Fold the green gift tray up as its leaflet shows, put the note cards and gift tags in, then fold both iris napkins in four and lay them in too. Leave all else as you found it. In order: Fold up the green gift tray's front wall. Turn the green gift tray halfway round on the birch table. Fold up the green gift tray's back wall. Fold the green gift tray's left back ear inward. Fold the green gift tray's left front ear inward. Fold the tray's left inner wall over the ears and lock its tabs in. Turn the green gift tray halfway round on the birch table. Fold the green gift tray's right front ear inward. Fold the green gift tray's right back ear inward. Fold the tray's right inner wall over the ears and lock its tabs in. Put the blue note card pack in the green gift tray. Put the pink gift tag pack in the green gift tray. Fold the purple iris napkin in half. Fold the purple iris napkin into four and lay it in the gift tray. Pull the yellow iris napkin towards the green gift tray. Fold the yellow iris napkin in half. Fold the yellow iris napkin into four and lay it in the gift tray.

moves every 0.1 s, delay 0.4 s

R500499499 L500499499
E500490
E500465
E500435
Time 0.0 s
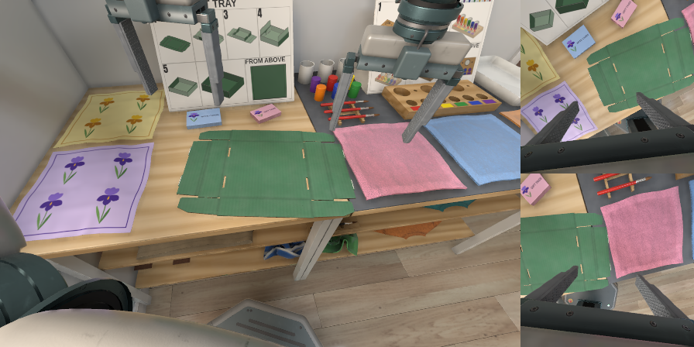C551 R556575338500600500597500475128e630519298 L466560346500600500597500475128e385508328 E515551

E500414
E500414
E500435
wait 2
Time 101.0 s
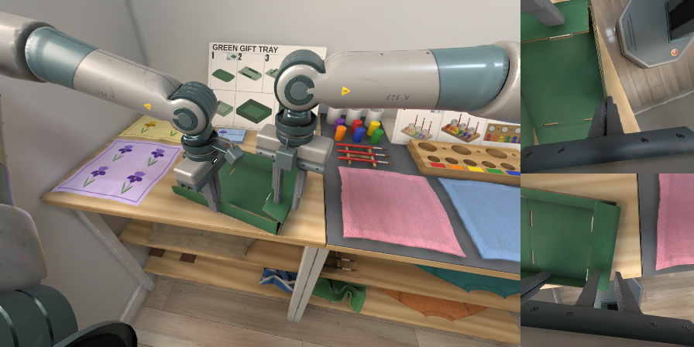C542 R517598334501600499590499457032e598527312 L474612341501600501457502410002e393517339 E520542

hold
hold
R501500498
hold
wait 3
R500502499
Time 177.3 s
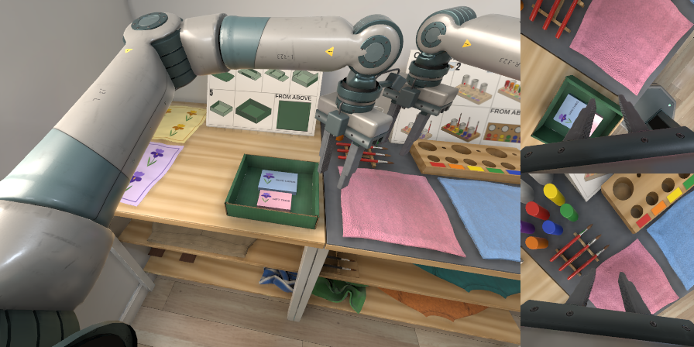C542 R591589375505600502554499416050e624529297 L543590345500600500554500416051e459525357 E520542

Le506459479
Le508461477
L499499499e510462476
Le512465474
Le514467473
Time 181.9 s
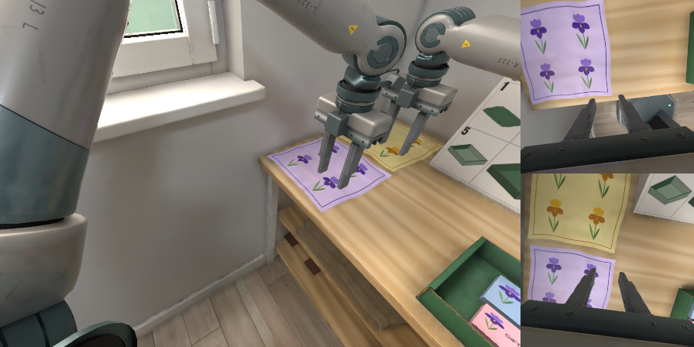C542 R588589377505600502555499417050e623529300 L541589346500600500555500417051e465485332 E519542

E445505
hold
hold
hold
hold
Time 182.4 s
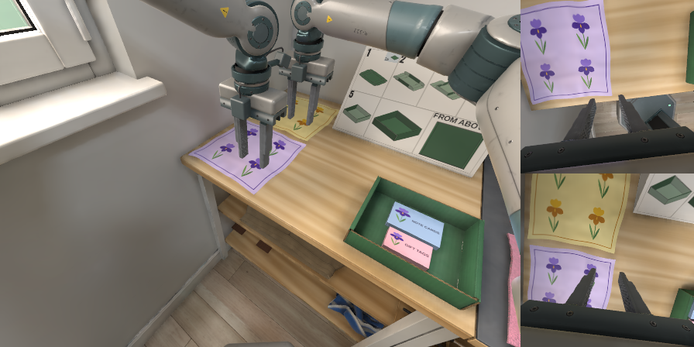C545 R518589400504600504586499448050e582529345 L488589351500600500586500448051e426484307 E494545

hold
hold
R502512503499500501491 L496512500500500500491e490516511
R503525506498501502488 L492526502500501500488e481530520
R504536507497501502500 L491536503e477541526
R502538505496501502500 L493538503500501500500e483538523
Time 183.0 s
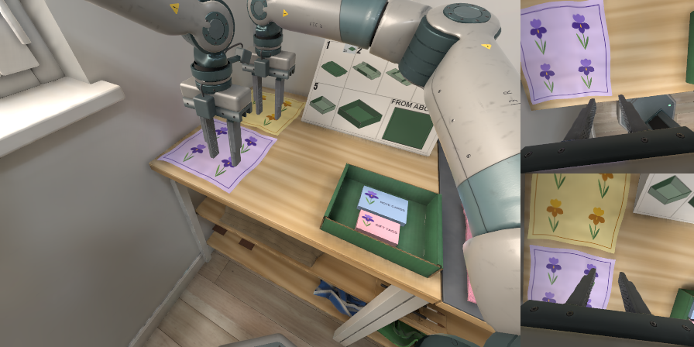C545 R508589401503600504589499454050e575528350 L481589350500600500589500454051e421484302 E490545

R501537502 L497537500
R501535500499501501500 L499535499
R501528499 L500528499
R500519499 L500520499
R499511498 L499511499
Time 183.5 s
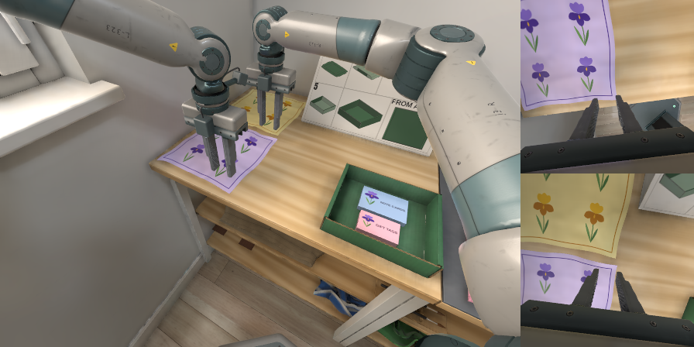C545 R509603403501600500588499453038e576537351 L479603351500600499588500453039e414497310 E490545

R499505498 L499505499
L500502499
R500500499 L500500499
hold
hold
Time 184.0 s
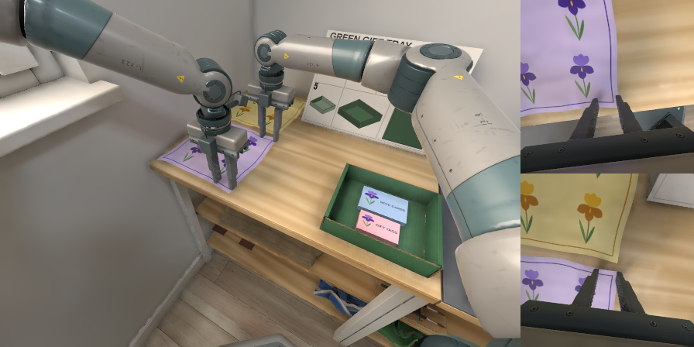C545 R509612403500600500588500452038e577542352 L478612351500600500588500453039e415502314 E490545

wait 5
R498499499 L500500499
R497500499 L500501499
R497502500 L500502499
R498503500 L499503499
R499503499 L499503499
R500503499 L500503499
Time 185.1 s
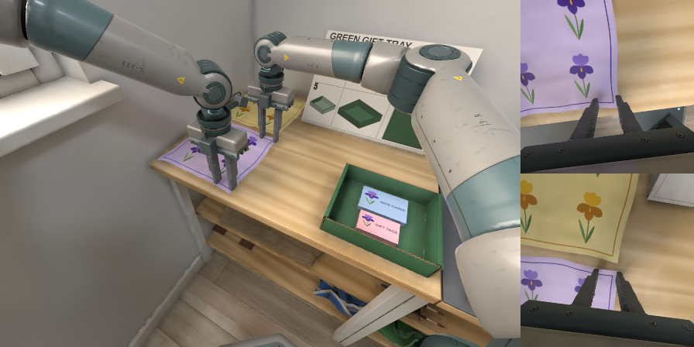C545 R509612403500600500588500452038e576542352 L478612351500600500588500453039e415502314 E490545

R500503499
hold
hold
hold
R500503499500500500495 L499503499500500500495
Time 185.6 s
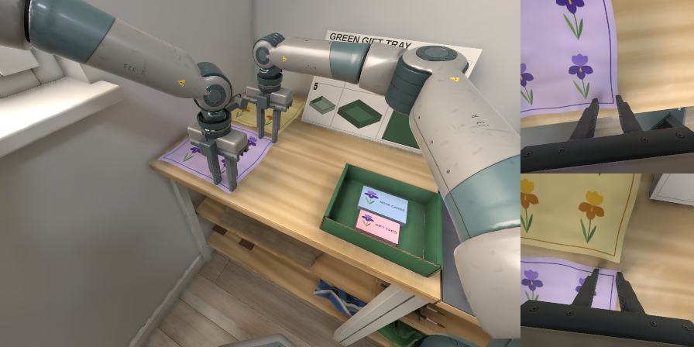C545 R508613404500600500588500452038e576543353 L478613352500600500588500453039e415503315 E490545

L499502499
hold
R500502499
R500502499500500500495 L500502499500500500494
hold
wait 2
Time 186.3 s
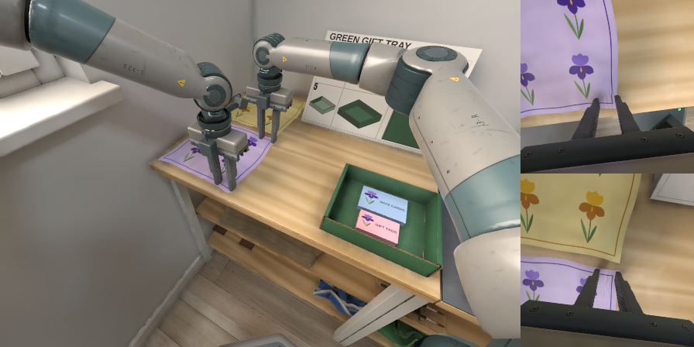C545 R508613404500600500588500452034e576543353 L478613352500600500588500453034e415503315 E490545

R500503499500500500494 L499502499500500500495
hold
hold
R500502499
R500502499499500500495 L499502499500500500495
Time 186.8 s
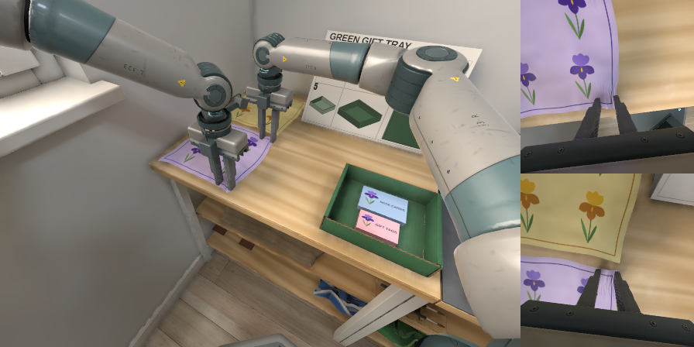C545 R508613404500600500588500452024e576543352 L479613352500600500588500453024e415503315 E490545

hold
R501503499
hold
R501502499500500500495 L500503498500500500495
hold
L500502498
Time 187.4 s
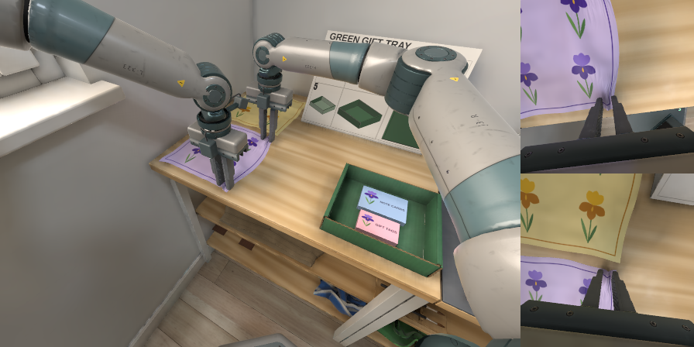C545 R508613404500600500588500452020e576543353 L478613352500600500588500453020e415503315 E490545

R501503499
R501503499500500499495 L499502498499500500495
hold
hold
R501502500
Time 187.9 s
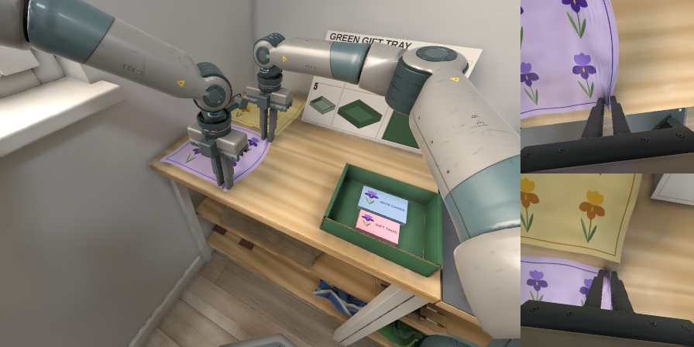C545 R508613404500600500588500452015e576543352 L479613352500600501588500453015e415503315 E490545

R501502499500500500494 L499503499500500500495
R501502499500500500494 L499503499500500500495
hold
R500503500 L500502498
hold
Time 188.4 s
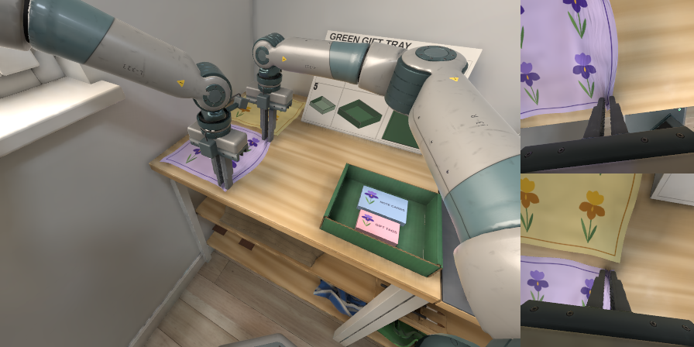C545 R508613404500600500588500453002e576543353 L478613352500600500588500453003e414503315 E490545

hold
hold
R501502499
L500503499
hold
hold
R501503499 L500502498
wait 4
R500502499
L500503499
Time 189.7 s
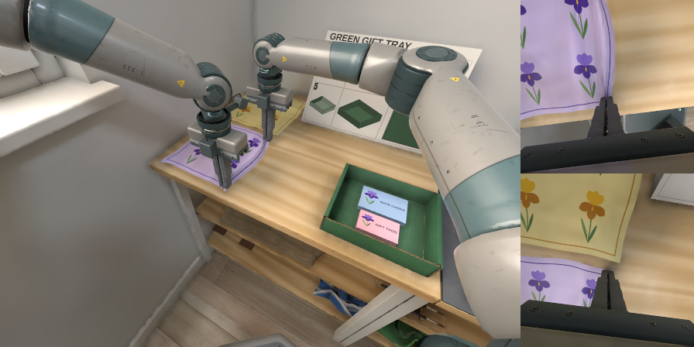C545 R508613404500600500588500453002e576543352 L478613352500600501588500453003e415503315 E490545

hold
R501503499
L500502498
hold
hold
hold
R501502499
hold
L500503499
hold
R500503499 L500502498
hold
hold
hold
R501502499
L500503499
hold
R501503499
L500502498
hold
hold
hold
R501502499
L499503499
hold
hold
R500503499 L500502498
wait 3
L500503499
R501502499
hold
L500502498
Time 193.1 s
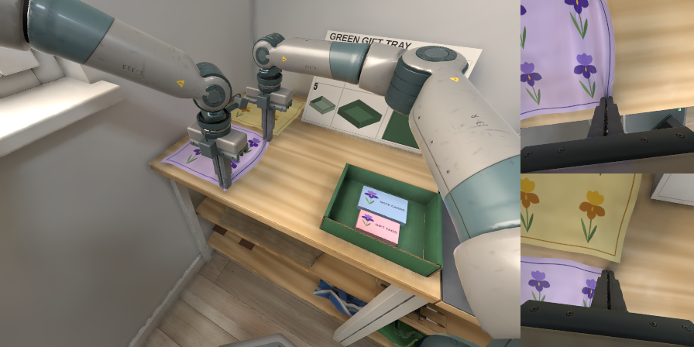C545 R508613404500600500588500453002e576543353 L478613352500600501588500453003e414503315 E490545

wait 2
R504494497 L503494496
R509486495 L508486494499501500500
R516482491500501500500 L515481490
R521482487 L521482487500500500495
R525486485 L525486484
R526489484 L527489484e522491500
R527491484 L526490484
R526491484 L526491484
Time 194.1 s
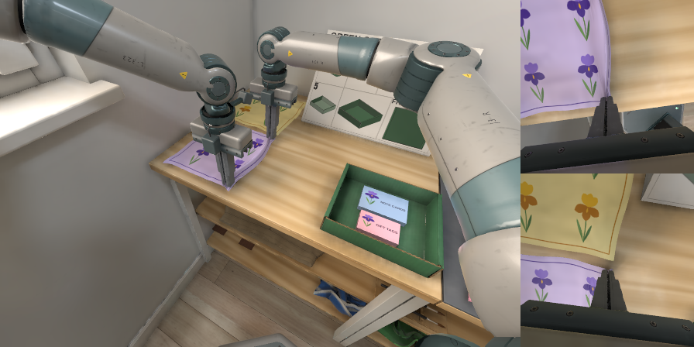C545 R513608401500600500588500452002e582540351 L483608349500600500588500452002e417500313 E490545

R526491485 L526492484
R525492485 L525493484
R525493485 L525493485
R525493484 L525494484e523496500
R526493484 L526494484499500500500e523495500
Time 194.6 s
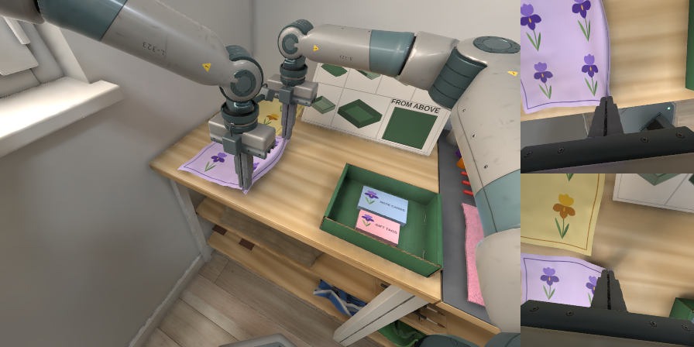C545 R525604395500600500588500452002e595538347 L495604342500600500588500452002e426496313 E490545

R526493484 L526493484
R526493485 L526493485
R525493485 L525493485
R525493485 L525493484
R525493484 L525493484
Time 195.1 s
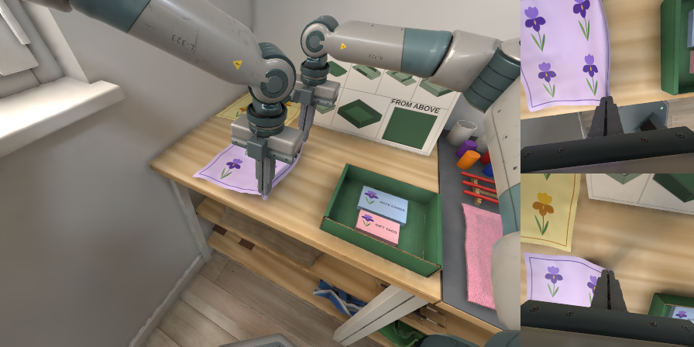C545 R537601388500600500588500452002e608537341 L507601336500600499588500452002e436493312 E490545

R525492484 L525493484
R526492485 L525493484e524496495
R526491484e522497483 L526492484e525496494
R525491485 L525491485
R514489491 L515490490
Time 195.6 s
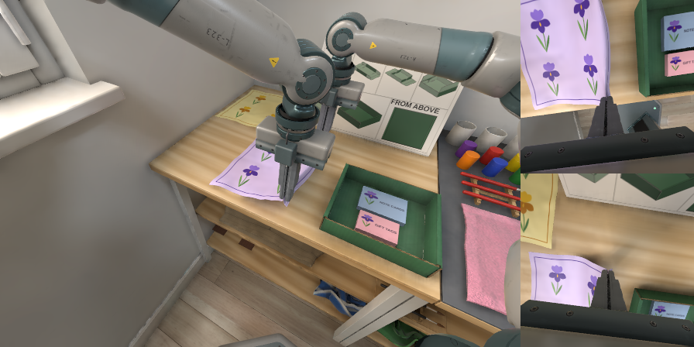C545 R548599382500600500588500452002e619537335 L519599329500600499588500452002e446491311 E490545

R500489498 L500490498
R485490507 L485490507
R476493512 L476492512
R473495514 L472495513
R474496513 L474497513
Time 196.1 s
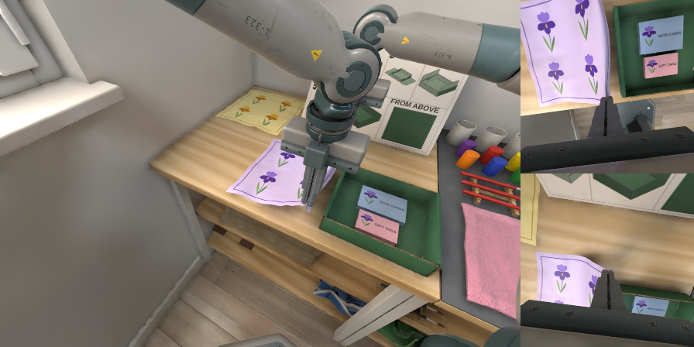C545 R557595377500600500588500452002e626536329 L527595325499600500588500452002e453489309 E490545

R482497508 L482498508
hold
R498499500
hold
hold
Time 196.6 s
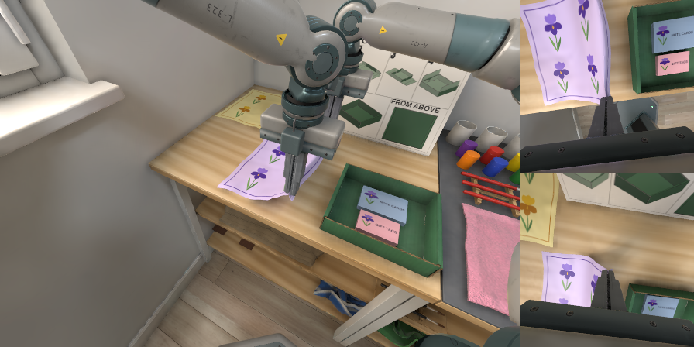C545 R547592382500600499588499452002e617534336 L517592330500600499588499452002e443489310 E490545

hold
hold
L498499499
R499499500
hold
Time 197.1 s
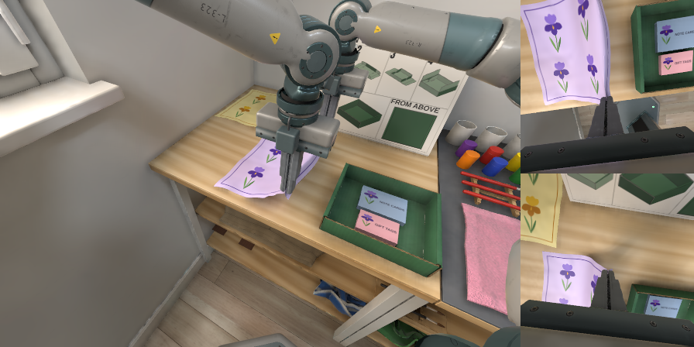C545 R546593383500600500588500452002e616534336 L517592331500600499588500452002e442489310 E490545

hold
hold
R496498501 L495499501
R492497503 L492498503e495499500
R489497504 L489498504
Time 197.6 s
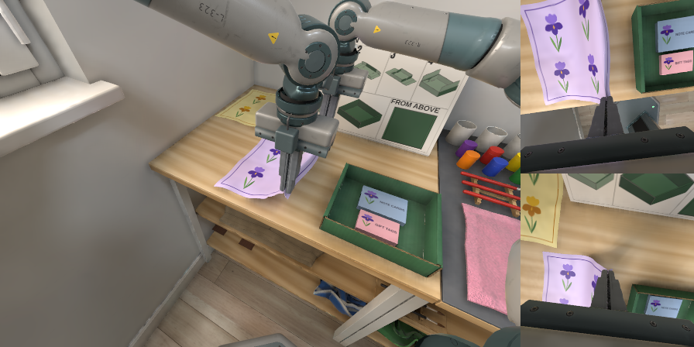C545 R546593383500600500588500452002e616534336 L516592331500600499588500452002e442489310 E490545

R488497505 L488498504
R489498505 L489498504
R489498505 L489498505
R489498505 L489498505
R489497505 L489498504
R489497505 L489497504
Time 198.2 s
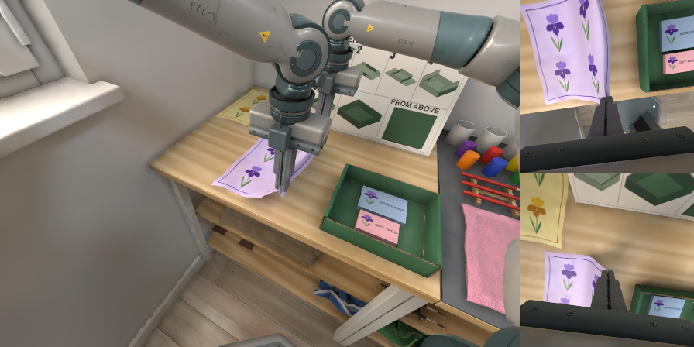C545 R542592385500600500588500452002e612533338 L513592333500600499588500452002e438489310 E490545

R489497505 L488497504
R490498504 L488498505
R490498504 L489498505
R489498505 L489498505
R489497505 L489498505
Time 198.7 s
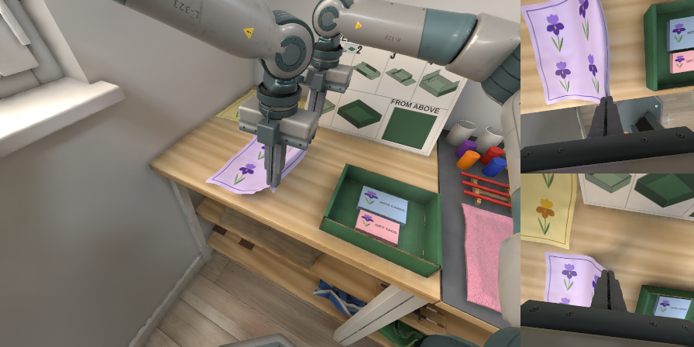C545 R537592388500600500588500452002e607533341 L508591335500600499588500452002e434489310 E490545

R489498505 L489498504
R489498505 L489499504
R489499505 L489499504e493501499
R489500505e488498504 L489500505
R489501505 L489500505
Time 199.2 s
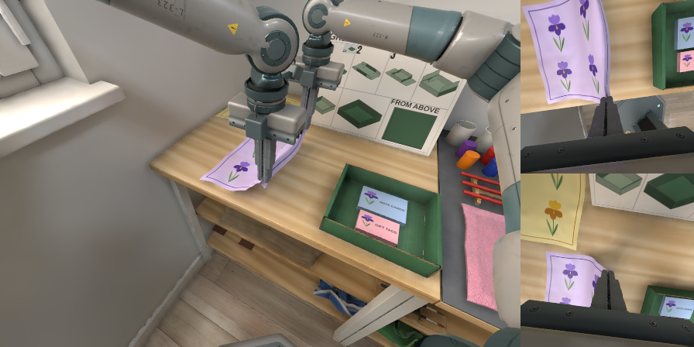C545 R533591390500600499588500452002e603532343 L504591337500600499588500452002e431490310 E490545

R489500505 L489500504
R489500505 L488501504
R490501504 L489501504
R493501502 L492501502
hold
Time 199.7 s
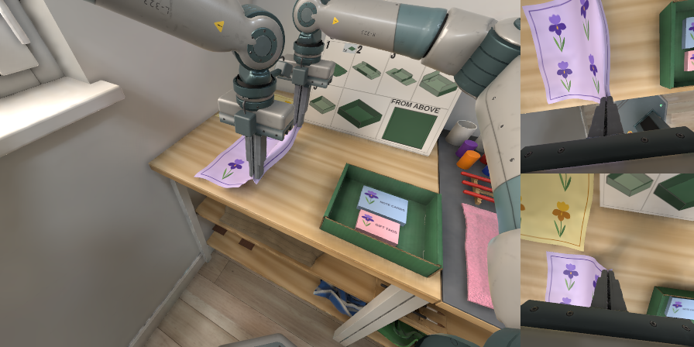C545 R528591393500600499588500452002e597531345 L499591340500600499588500452002e426490309 E490545

L499500499
hold
hold
hold
R502491498 L502492497
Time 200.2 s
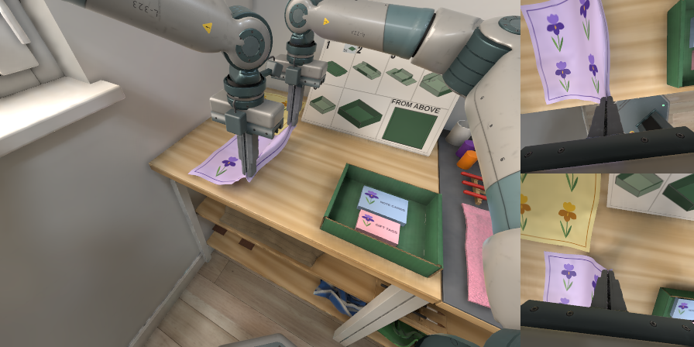C545 R525592394500600500588500452002e595532346 L496592342500600499588500452002e424491309 E490545

R505484496 L506484495
R508478494 L508479494
R510478493 L509478493
R510478494 L509479493e507491494
R510480494 L510480493
R510479493 L510480493
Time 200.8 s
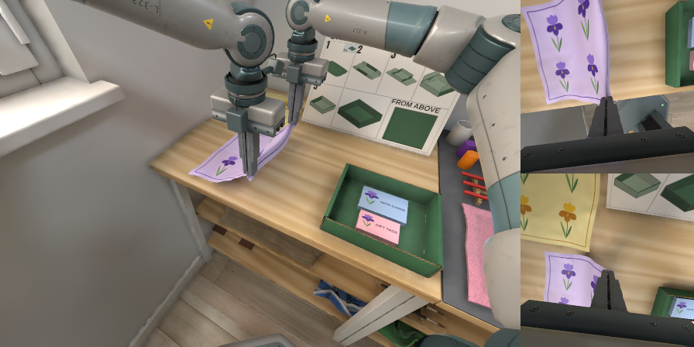C545 R526589394500600500588500452002e596530345 L497589341500600499588500452002e425490308 E490545

R510480493 L510479493
R511480492 L510480492
R511480492 L511481492
R511480492 L512481491
R512480492 L512481492e510492495
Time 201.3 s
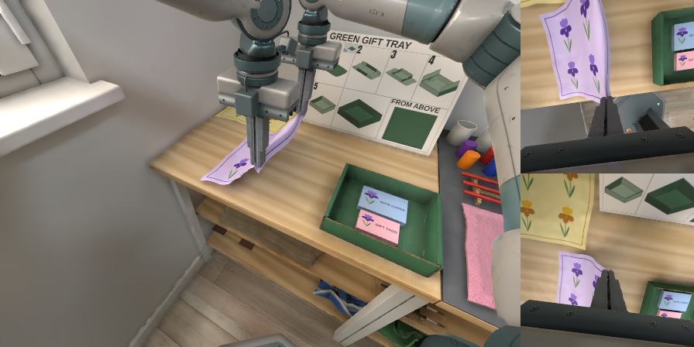C545 R531580391500600500588500452002e599526343 L501580339500600499588500452002e428486306 E490545

R512481492 L512481492
R512481492 L512481492
R512482492 L512481491
R512482492e507491493 L512482492
R512481492e508486490 L512483491
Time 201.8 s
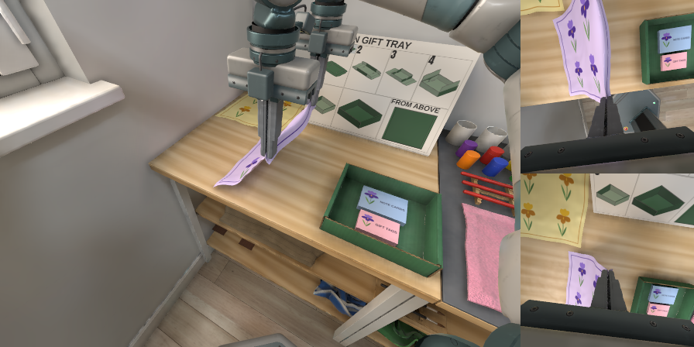C545 R537571388500600500588500452002e604522339 L507571336500600499588500452002e432482303 E490545

R513481491e508482488 L512482491
R513482491e508485489 L513482491
R514483491e509489490 L513483490
R514483491e509489489 L514484491
R514483491e508486488 L514484491
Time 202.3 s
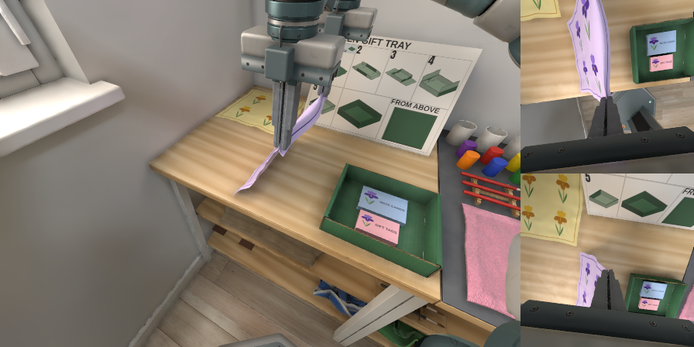C545 R542563385500600500588500452002e608517335 L513563333500600499588500452002e436479300 E490545

R514483490e508488488 L514484490
R514485491e509492490 L514485490
R510490493 L509490493
L504495496
R500498499
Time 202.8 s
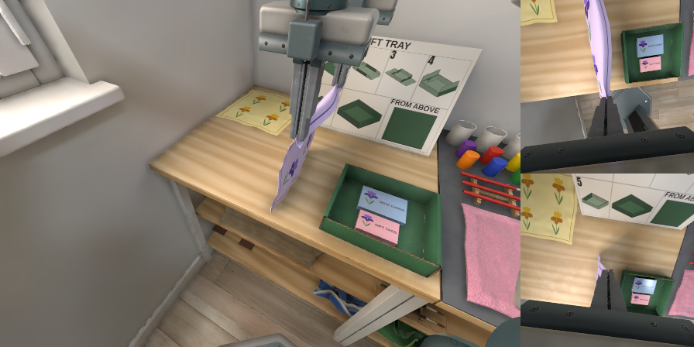C545 R549556381500600500588500452002e613511329 L520556329500600499588500452002e442476297 E490545

hold
hold
hold
hold
hold
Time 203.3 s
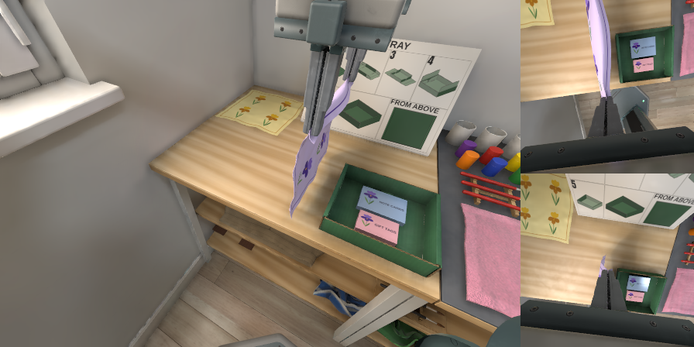C545 R552553380500600500588500452002e615510328 L523553327500600499588500452002e444475297 E490545

L499499498
hold
hold
hold
hold
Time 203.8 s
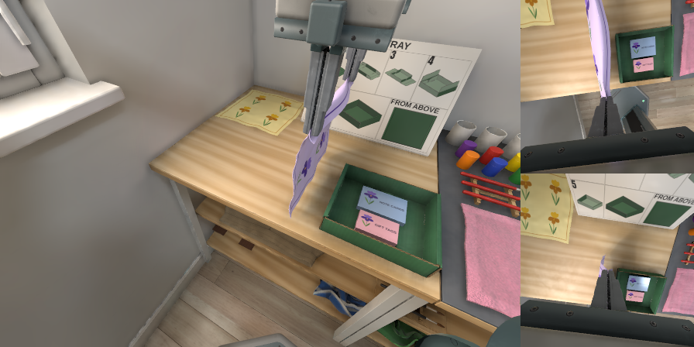C545 R552553380500600500588500452002e615510328 L523553327500600499588500452002e444475297 E490545

hold
hold
R494502502 L494503502
R488506505 L488506505
R483508508 L483508507
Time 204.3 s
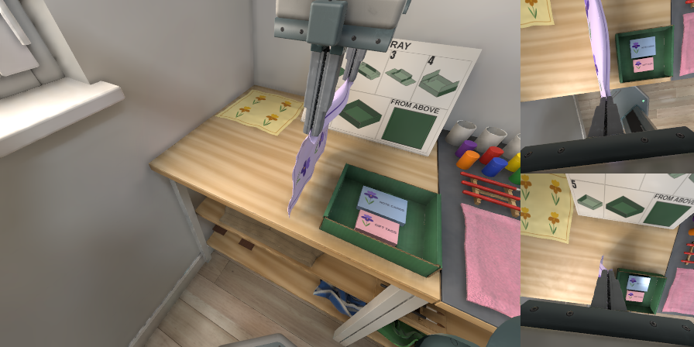C545 R552553380500600500588500452002e615510328 L523553327500600499588500452002e444475297 E490545

R482509508 L482509508
R483508508 L483509508e489504504
R484508507 L484509507
R484508508 L484508507
R484509508 L483509507
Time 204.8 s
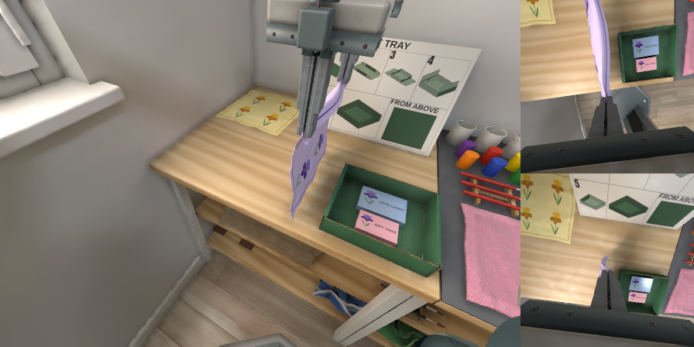C545 R548555382500600500588500452002e611510330 L519555329500600499588500452002e440477298 E490545

R483510508 L483509508
R484510507 L483510508
R484509507 L484510507
R484510507 L484510506
R485511507 L484511507
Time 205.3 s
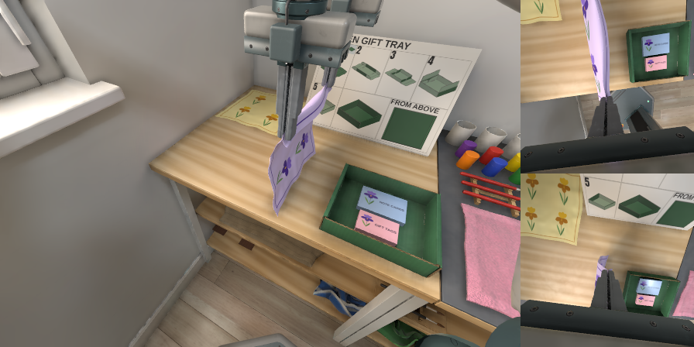C545 R542559385500600499588500452002e606511334 L513559333500600499588500452002e436478299 E490545

R485511507 L484511507e490506504
R485511507 L484512507
R485512507 L485511506
R485512507 L485512506
R486512507 L485512506
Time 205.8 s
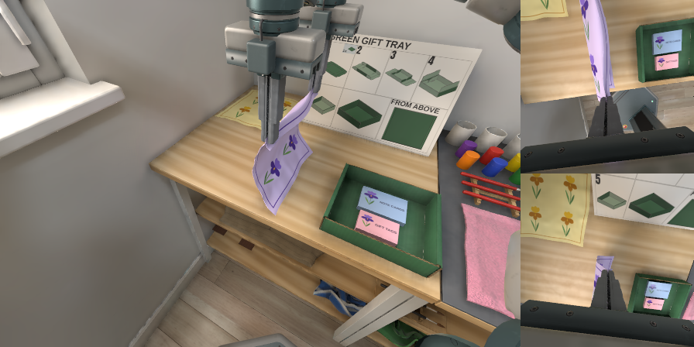C545 R534565389500600499588499452002e599514338 L505565337500600499588500452002e429481302 E490545

R486512507 L486513506
R486513506 L486513506
R486513506e486505506 L486514506
R486513506 L486514506
R486513506 L486514505
